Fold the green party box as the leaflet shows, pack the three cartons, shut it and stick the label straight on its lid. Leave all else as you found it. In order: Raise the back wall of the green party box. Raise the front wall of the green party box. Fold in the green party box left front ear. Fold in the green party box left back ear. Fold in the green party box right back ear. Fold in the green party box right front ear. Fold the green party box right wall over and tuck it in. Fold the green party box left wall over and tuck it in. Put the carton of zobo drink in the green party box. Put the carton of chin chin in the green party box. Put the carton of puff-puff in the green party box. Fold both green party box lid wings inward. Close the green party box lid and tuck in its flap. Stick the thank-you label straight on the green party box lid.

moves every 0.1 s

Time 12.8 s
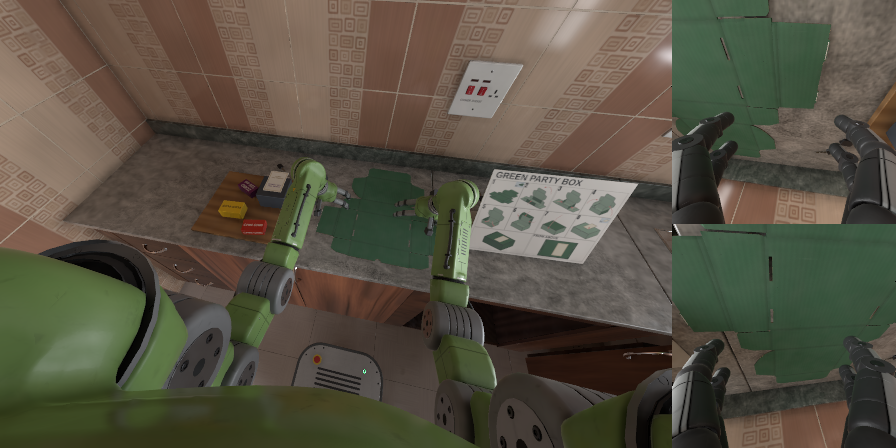C556 R574665373495589545402487515126t518426647i518574647m482574647r482426647e559628270 L497666390523590538405513528108t518562647i518438647m482438647r482562647e463620289 E512556

R526531538501501500500 L534529537501501500500t500495500i500504500m500504500r500496500
R524528534501502499500 L531527534t500502501i500504501m500504501r500496501
R518523524 L524522526t500492502i500521501m500521501r500479501
R511517515 L517518517t500501500i500501500m500501500r500499500
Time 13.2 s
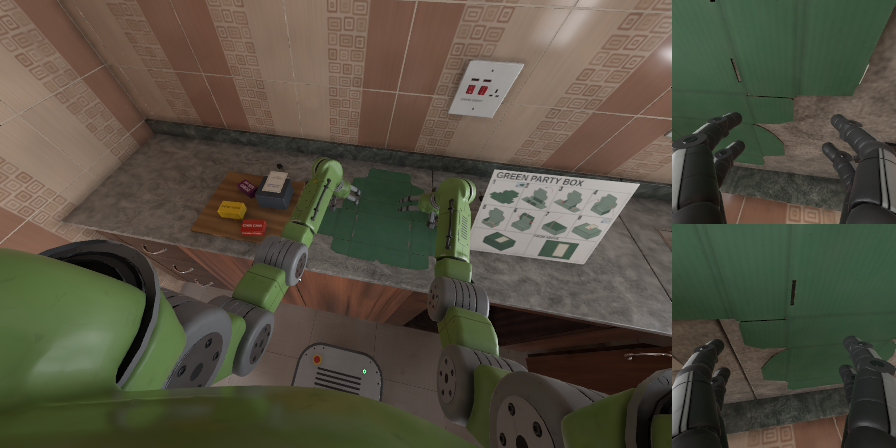C556 R582677385496590544402487516126t518426647i518574647m482574647r482426647e563624281 L508677402523590538405512528091t518557648i518451648m482450648r482549648e469617303 E512556

R506515506 L509516508t500495500i500505500m500505500r500495500
R502514502 L504515503t500502498i500490498m500490498r500510498
R500515499 L500515499
R498514497 L499514497i500494499m500494499r500506499
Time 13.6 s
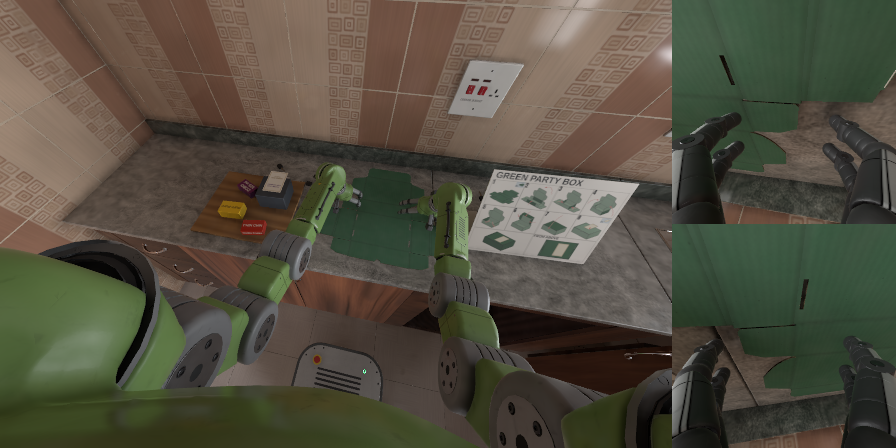C556 R584683386496589545402488517126t518426647i518574647m482574647r482426647e565624284 L510683404523589539405512528097t518557647i518444647m482444647r482556647e471617307 E512556

R491509491 L493510490
R484503485 L487503483
R479499481 L482503477
R477499480500499501500 L480503476t501501500
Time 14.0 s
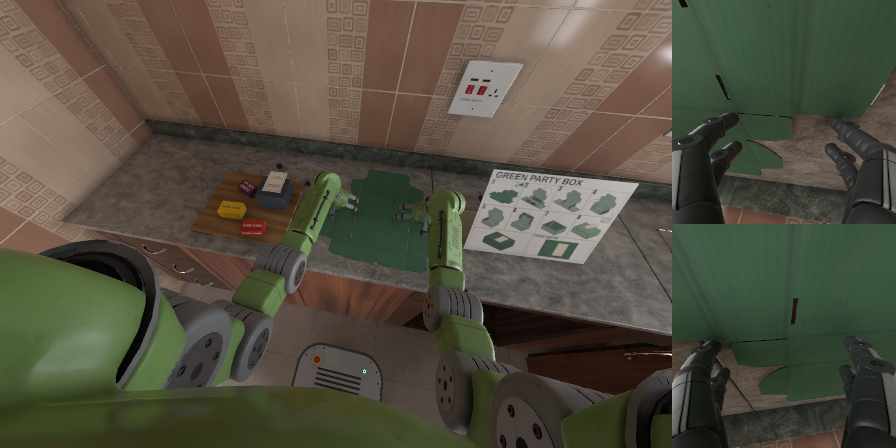C556 R577685381497589545402488516126t518424646i518574647m482574647r482426647e561628278 L505684398523589540405511528099t518557646i518442647m482442647r482558647e468621300 E512556

R477500481t501504501 L480503477
R478500482t501503501 L481503478499499499500
R479501482 L482503479t501502500
R479501481500499500500 L482503478499499499500
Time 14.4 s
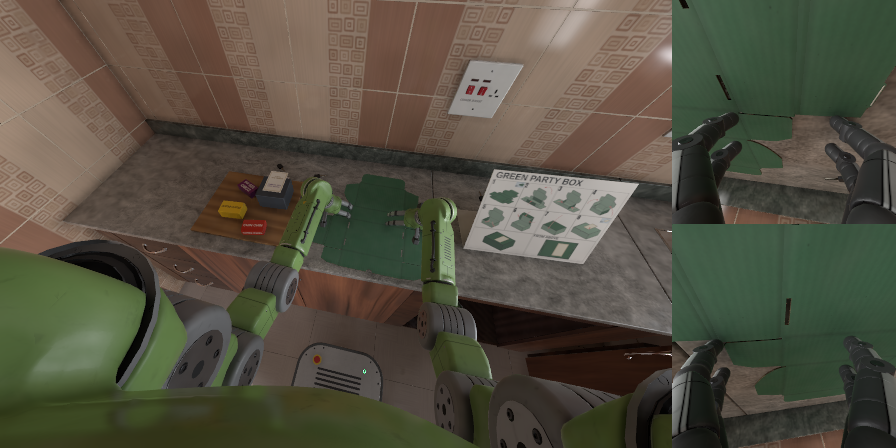C556 R569685374496589545402488516126t518425646i518574647m482574647r482426647e558631270 L498684390523589540405512528100t518558646i518442647m482442647r482558647e464625291 E512556

R479501481 L482503477t502501500
R478500481 L482503477499499499500
R479500481t500503502 L482503477
R479500481500499501500 L482503478499499499500t501500501
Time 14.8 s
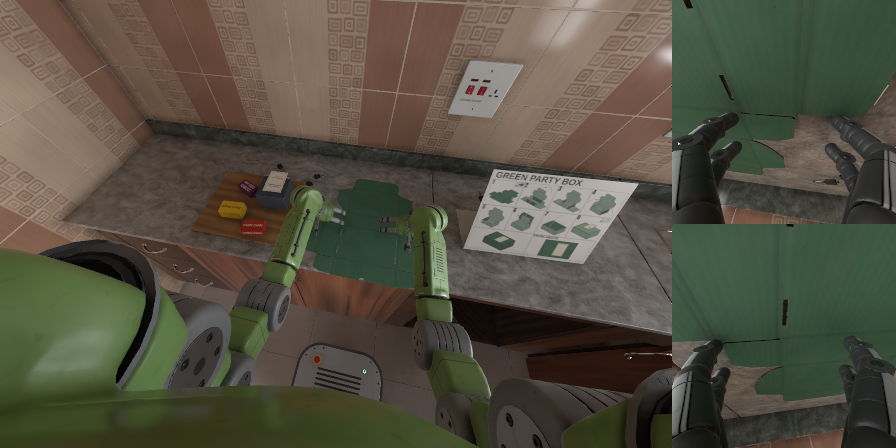C556 R561684367496589546402489515126t518425647i518574647m482574647r482426647e554634263 L492684382522589540404512527101t519559646i518442647m482442647r482558647e461627282 E512556

R479501481 L482504478
R480501483t501504501 L483504479
R486501489 L489504485499499499500t501499500
hold
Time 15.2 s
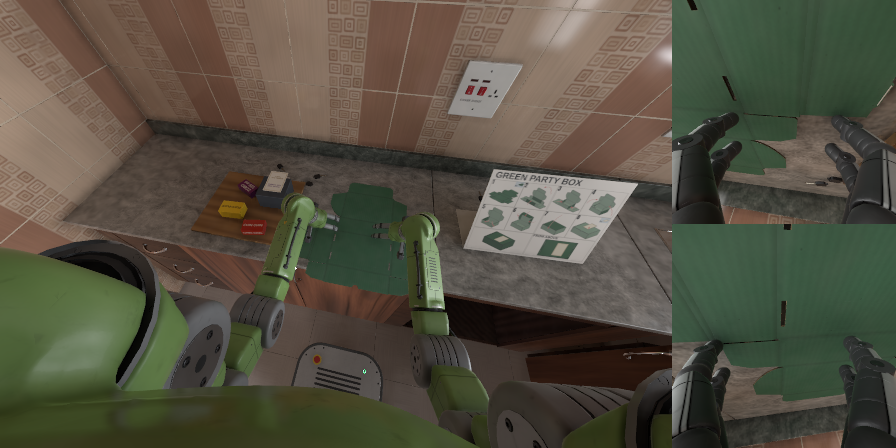C556 R555684361496589546402489514126t518426647i518574647m482574647r482426647e552636257 L486684376522589541404511526101t518560647i518442647m482442647r482558647e458629275 E512556

Rt501505501
L499503498
Lt501498501
R499499500 L500502498
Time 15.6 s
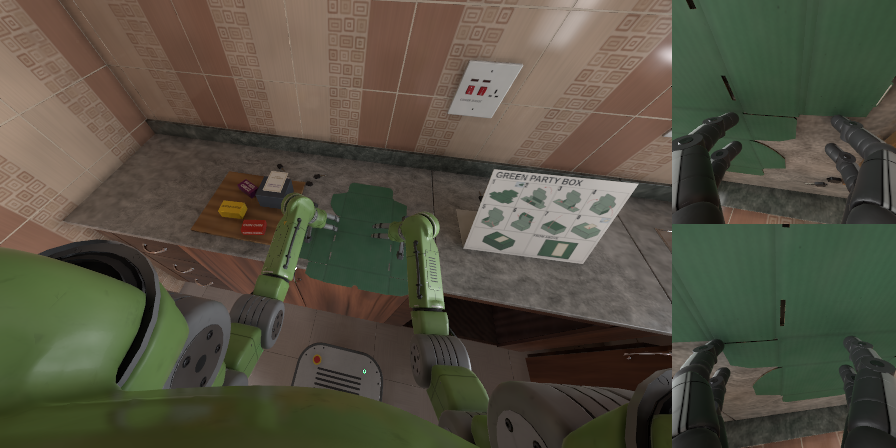C556 R555685361496589545402489514126t518427646i518574647m482574647r482426647e552636256 L486684376521589540404511526101t518559647i518442647m482442647r482558647e458629274 E512556

R499492502 L500494499t501498501
R499485505500500501500t501503502 L501485499t501497500
R497486509496500500500t500500501 L502483496501499499500
R494493511490501500500t500497500 L505488488504499500500t499500500
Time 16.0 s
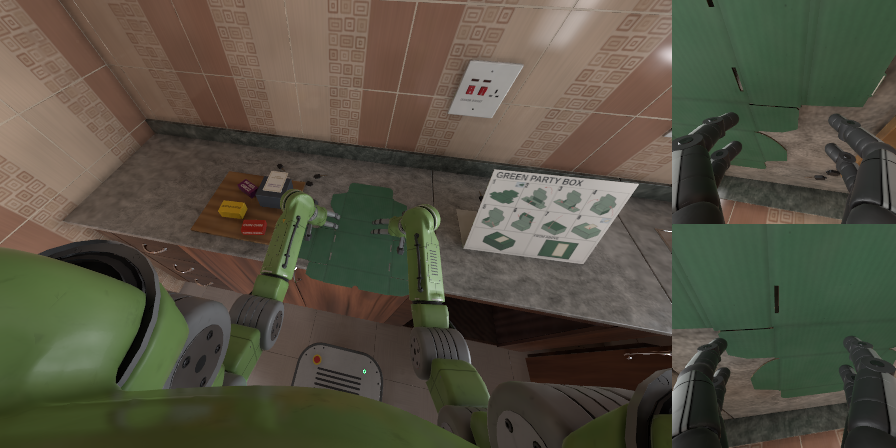C556 R554681364496591542402489514126t519429648i518574647m482574647r482426647e552634259 L487680374522589541404512525098t519556647i518442647m482442647r482558647e458628274 E512556

R490499516485501499500t499497499 L510494472508498501500
R487503519481502498500 L516495458512498501500
R485505520480502498500 L519497448514497502500
R485505519480502498500 L520497444515497502500
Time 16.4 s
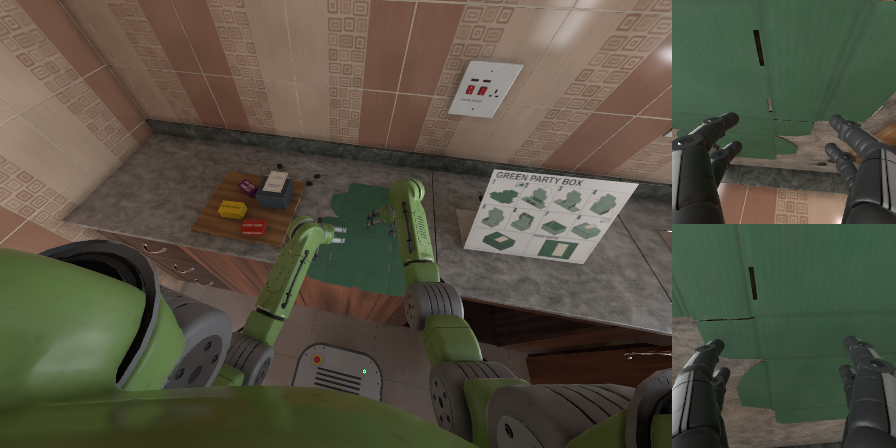C556 R548683371499599517402495519126t518426647i518574647m482574647r482426647e550624280 L493678358518581556403505523099t518557647i518442647m482442647r482558647e454630254 E512556

R488505516483501499500 L520498442516497502500
R491505513486501499500 L520500441516498501500
R494508507492501499500 L519503441515499499500
R497509503 L518505441513500498500
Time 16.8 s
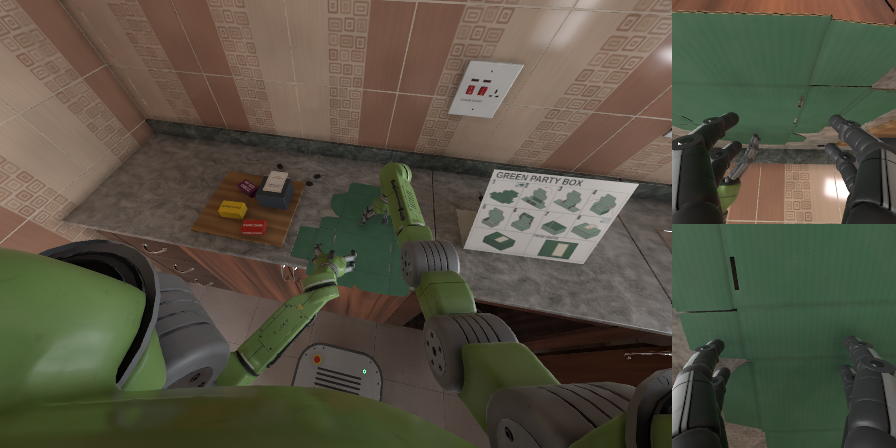C556 R545686375500600499402501521126t518426647i518574647m482574647r482426647e548611299 L501678335515568572402500521099t518557647i518442647m482442647r482558647e438628237 E512556

R499511499 L516508441512500498500
R500509500 L516509443512500497500
R501506499 L513509452511501497500
R501504499 L511510464508501498500
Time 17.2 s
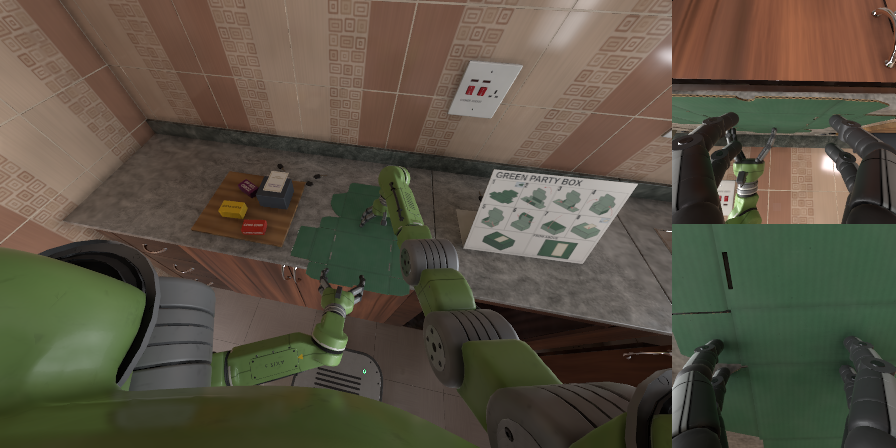C556 R545688376500600500402500521126t518426647i518574646m482574647r482426647e548611301 L507680315518555582402500521099t518557647i518442647m482442647r482558647e423628248 E512556

L507512478505500499500
L504515489503500499500
L502522496503500499500
L501526500
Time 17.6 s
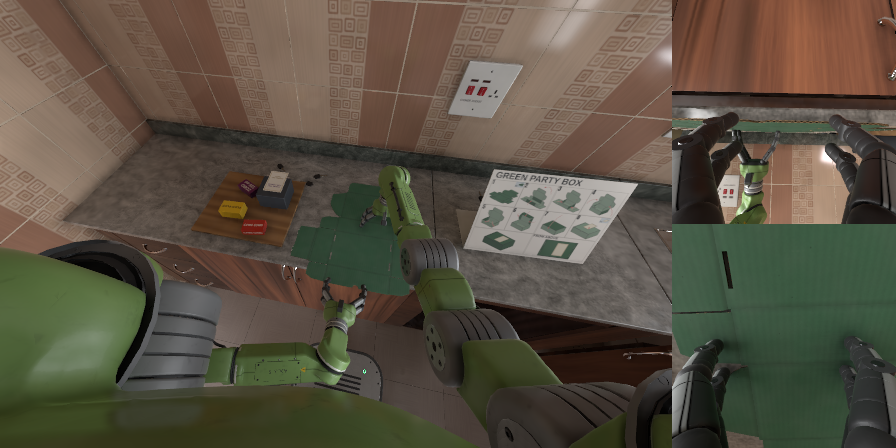C556 R545688376500600500402500521126t518426647i518574646m482574646r482426647e548611301 L508688311518550584402500521099t518557647i518442647m482442647r482558647e424631254 E512556

L502520505501500500500
L503510511
L504503516
L505498519
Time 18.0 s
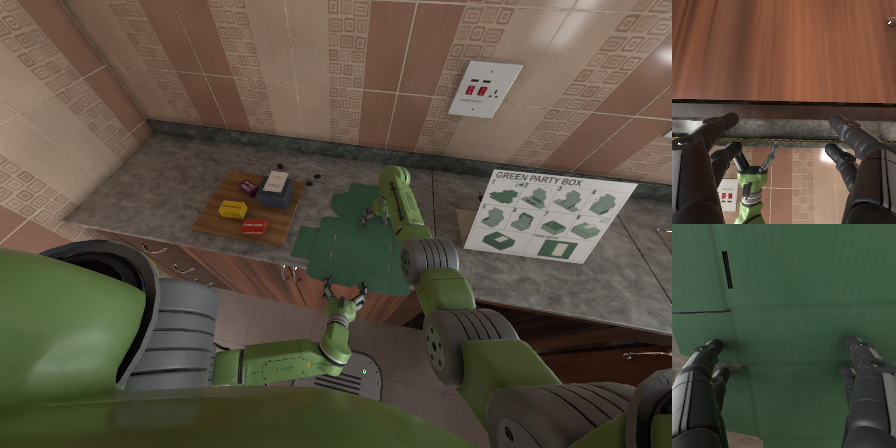C556 R545688376500600500402500521126t518426647i518574646m482574646r482426647e548611301 L509692316518550585402500521099t518557647i518442647m482442647r482558647e427633252 E512556

Rt500501500 L504491514
L503482508
L501470505499500500500t500501499
L501459506498500500500
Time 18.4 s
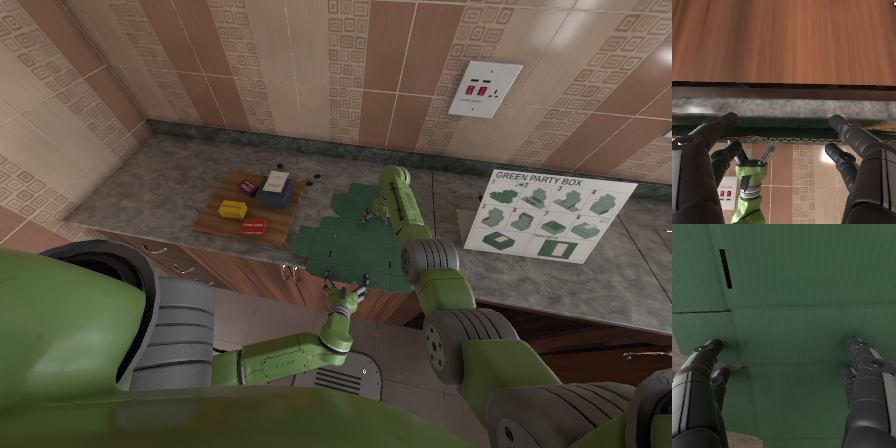C556 R545688376500600500402500521126t519426646i518574646m482574646r482426647e548611301 L510683320518551584402500521100t518558647i518442647m482442647r482558647e427632249 E512556

Ri500499501 L503453508497500501500
L503452512497500501500
L504454516497500501500
L505456520498500501500
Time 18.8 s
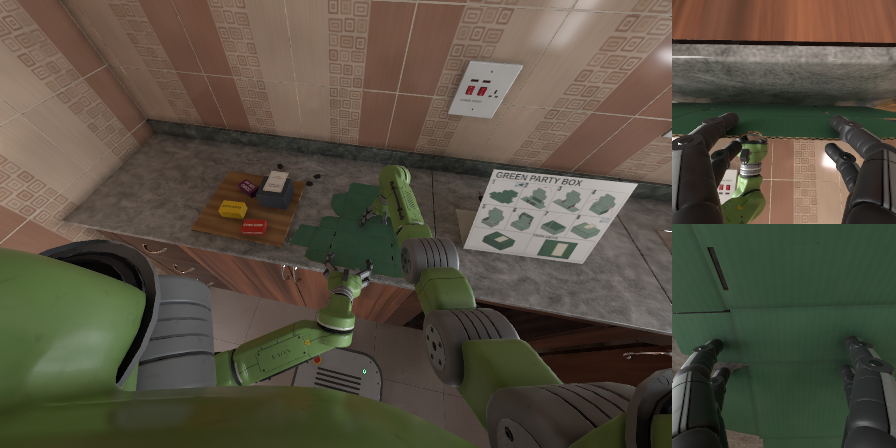C556 R545688376500600500402500521126t519426646i518575647m482574646r482426647e548610301 L511664325518555581402500521100t518558646i518442647m482442647r482558647e428628246 E512556

Ri500498500 L507459525498500501500
L508461529497500500500
Rt499501501 L508463532497500500500
Ri500498501 L508468532497500501500t500499501
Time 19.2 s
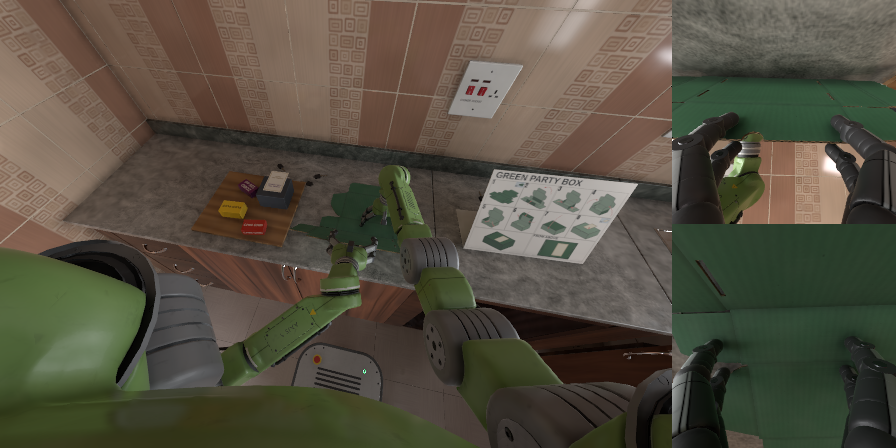C556 R545688376500600500402500521126t519425646i518574646m482574647r482426647e548610301 L514649337518559579402500521101t519559646i518442647m482442647r482558647e438627245 E512556

L505480522
Li500499500
hold
hold
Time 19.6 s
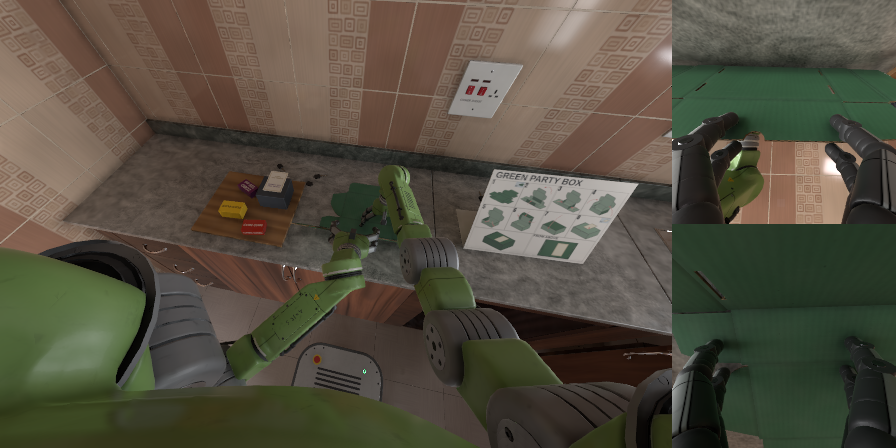C556 R545688376500600500402500521126t518426647i518575646m482574646r482426647e548610301 L514646341517560578402500521100t519558647i518442647m482442647r482558647e444627247 E512556

Rt499502500i500497501 L504490516499500500500
L507484527
R501505498 L503493510
Rt500502501 L497511481501500500500
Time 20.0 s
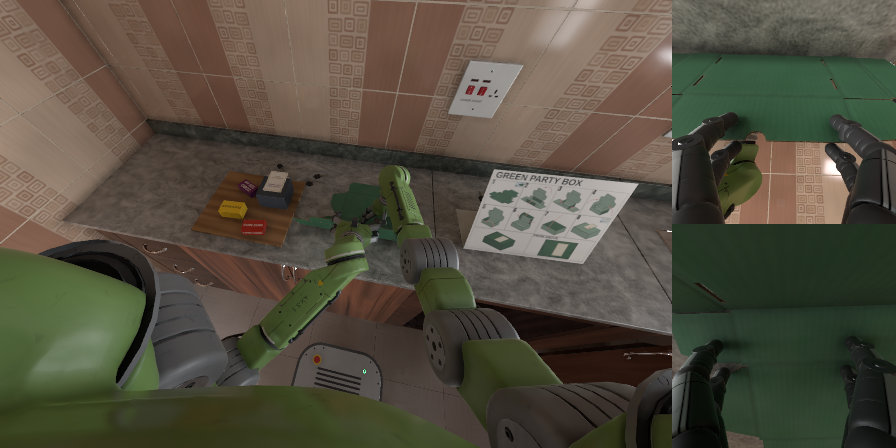C556 R545688376500600500402500521126t518426646i518575646m482575646r482426647e548610300 L515643345517561578402500521100t519558647i518442647m482442647r482558647e448626250 E512556

Ri500497502e500502498 L492523464503500500500e470507483
L492527463504500499500
L492530467503500499500t500500499
Rm500499501 L494533470503500499500
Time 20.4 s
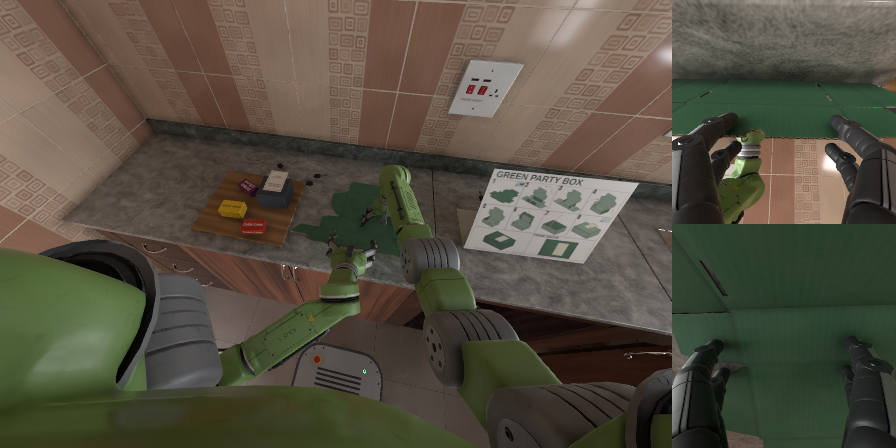C556 R545688376500600500402500521126t518426647i518574647m482575646r482426647e549610301 L513653332517557580402500521100t519558647i518441647m482442647r482558647e436628245 E512556

L495536473503500500500i500501500
R501501498m500498501 L495537476503500500500
R502485497 L496534482
R504467497i500497501m500498500 L497530486502500499500
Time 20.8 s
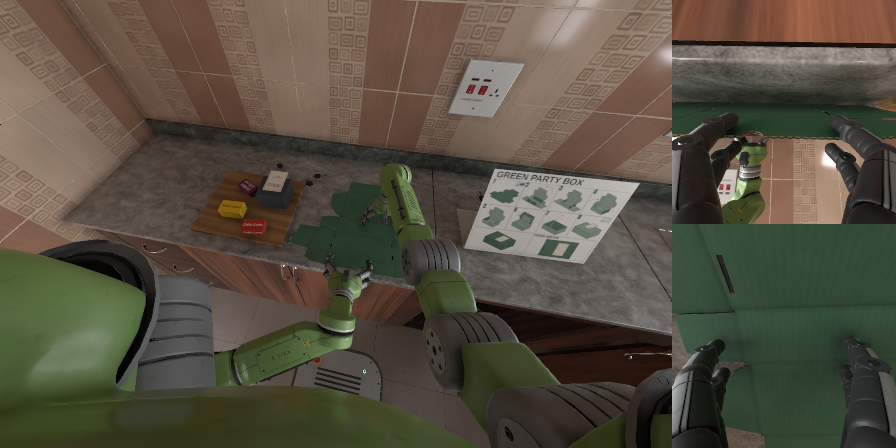C556 R546684375500600500402500521126t518427647i518572648m482573647r482426647e548610299 L511668323518554582402500521100t519558646i518442647m482442647r482558647e428628245 E512556

R510458498501500500500t500499500i500499500m500500499 L498526489
R517462497502500500500i500501499 L499526490502500500500
R527470495505500501500i500502499 L500527492502500500500
R537475495507500501500i500502499m500501500 L499527493
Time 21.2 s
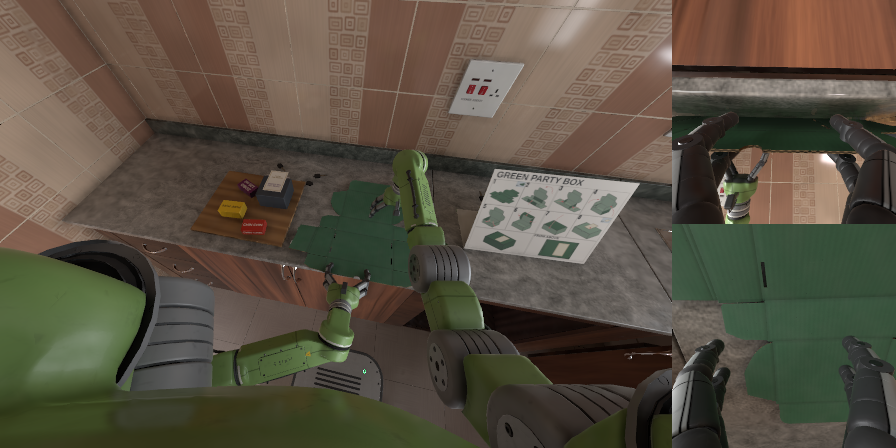C556 R554670374499600505402498521126t518426647i518573647m482573646r482426647e552609295 L510679320518551584402500521100t519558646i518442647m482442647r482558647e426631247 E512556

R545480494508499501500 L500525495501500500500
R548483495509499501500 L500523496502500500500
R550491494508500500500 L499517493
R550498494507500500500 L497510489
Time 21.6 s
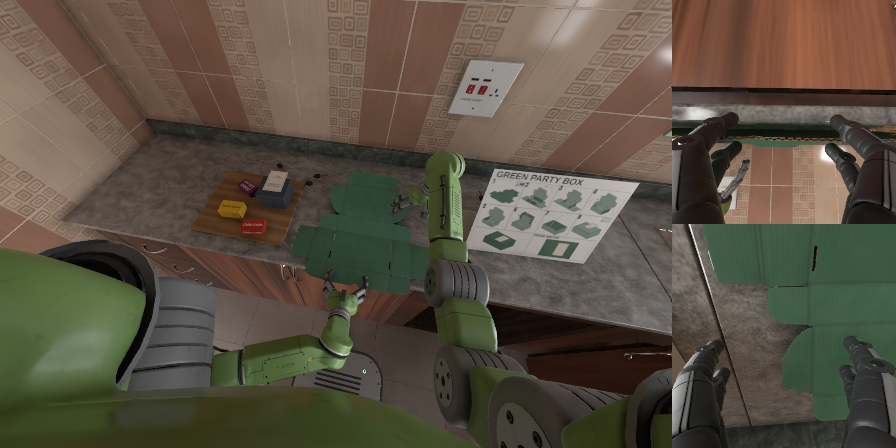C556 R573665373498599517402495520126t518426647i518574647m482574646r482426647e559612288 L510687318518550585402500521100t519558646i518442647m482442647r482558647e426633249 E512556

R549506495506500501500 L496505481
R548514495505500501500 L494505475
R548517495505500500500 L495500479
R545517495504500500500 L497493488501500500500
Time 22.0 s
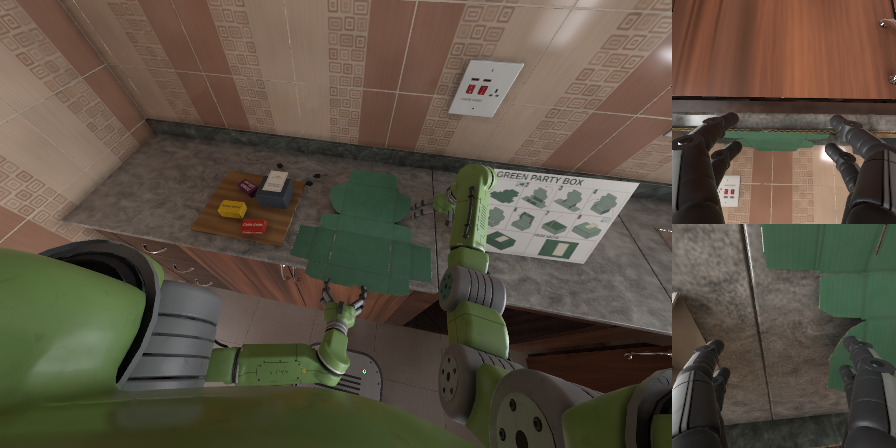C556 R593670372497597524402492519126t518426647i518574647m482574646r482426647e568615285 L508688310518550585402500521100t519558646i518442647m482442647r482558647e424632254 E512556

R529511497503500500500 L499481494501500499500
R511504498 L500472498502500499500
L501472503502500499500
L501479507503500500500
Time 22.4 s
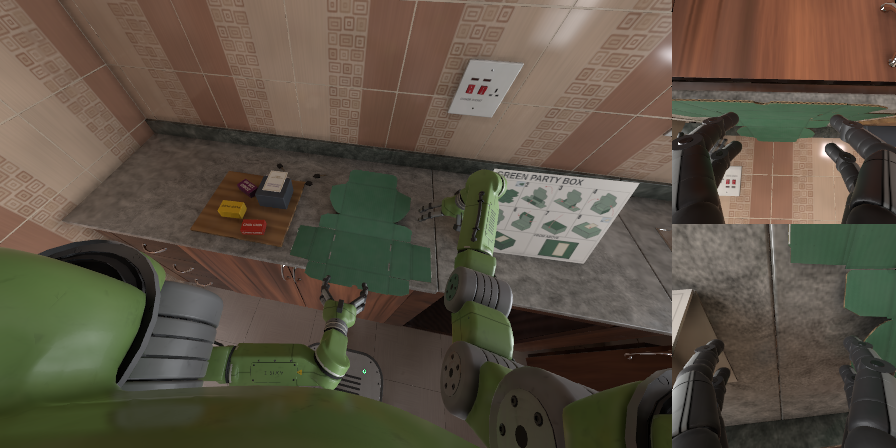C556 R598672371496597526402491519126t518426647i518574647m482574647r482426647e571616284 L508678310519548586402500521100t519558646i518442647m482442647r482558647e421630255 E512556

L502487514
L504493522502500500500
L508498535503500499500
L511501545504500499500
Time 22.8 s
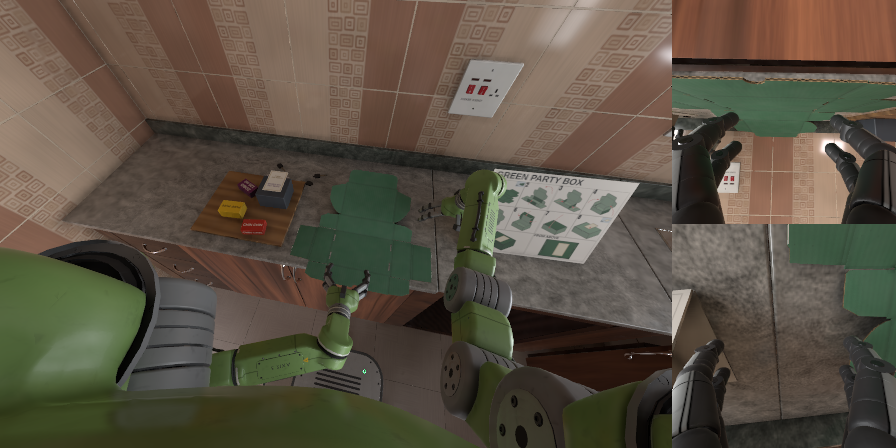C556 R598672371497597526402492519126t518426647i518574647m482574647r482426647e571616284 L510676322519545588402500521100t519558646i518442647m482442647r482558647e424631249 E512556

L512501551504500499500
R500499499 L510501549504500499500
L506501532
hold
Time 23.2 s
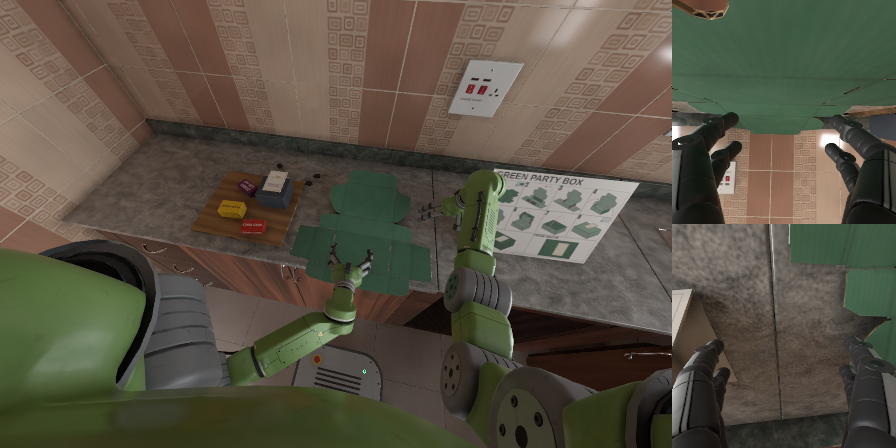C556 R598672371497597526402492519126t518426647i518574647m482574647r482426647e571616284 L514676338519541589402500521100t519558646i518442647m482442647r482558647e436635245 E512556

hold
hold
hold
hold
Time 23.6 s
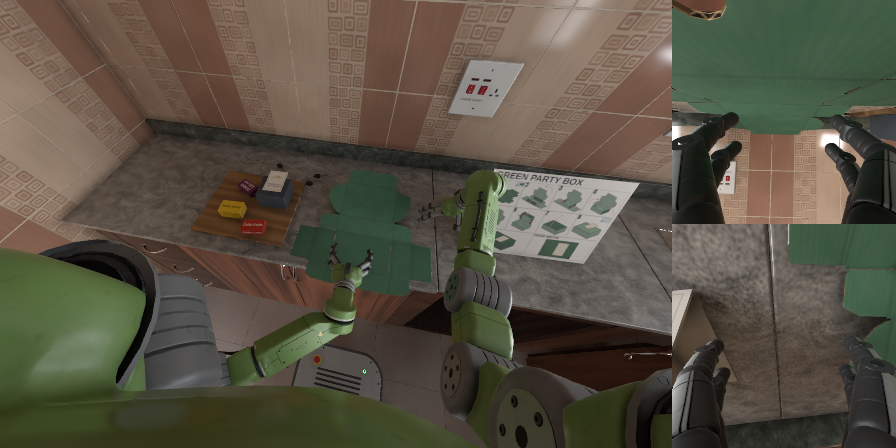C556 R598672371497597526402492519126t518426647i518574647m482574647r482426647e571616284 L514676338519541589402500521100t519558646i518442647m482442647r482558647e436635245 E512556

R499499500
hold
R499499499
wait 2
Rt500503499i500507497m500506497r500501499
